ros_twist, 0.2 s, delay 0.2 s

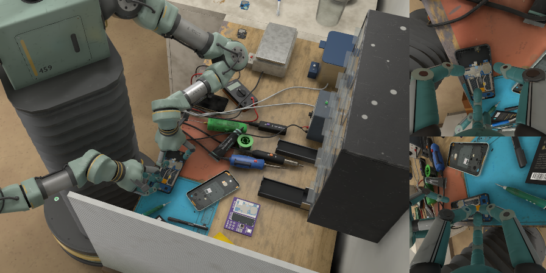R 359 130 61, 10 66 -74, -11 -73 -67, 8, tips 0 -12 146, 10 6 147, -10 6 147. L 293 222 45, 3 3 -100, 51 86 4, 56, tips 0 40 143, 29 -17 136, -29 -17 136. Base. Camera 1015 -79 1259, -50 29 -82, 48 87 1

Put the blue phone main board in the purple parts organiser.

right_twist: {linear: {x: 0.000, y: 0.000, z: 0.000}, angular: {x: 0.00, y: 0.00, z: 0.00}}
right_gripper: {position: 0.008}
right_thumb: {thumb_x: 0.000, thumb_y: 0.000, thumb_z: 0.000}
right_index: {index_x: 0.000, index_y: 0.000, index_z: 0.000}
right_middle: {middle_x: 0.000, middle_y: 0.000, middle_z: 0.000}
left_twist: {linear: {x: 0.013, y: 0.000, z: -0.019}, angular: {x: 0.11, y: -0.08, z: -0.36}}
left_gripper: {position: 0.050}
left_thumb: {thumb_x: 0.000, thumb_y: 0.016, thumb_z: -0.010}
left_index: {index_x: 0.021, index_y: -0.013, index_z: 0.005}
left_middle: {middle_x: -0.019, middle_y: -0.014, middle_z: 0.003}
cmd_vel: {linear: {x: 0.000, y: 0.000}, angular: {z: 0.00}}
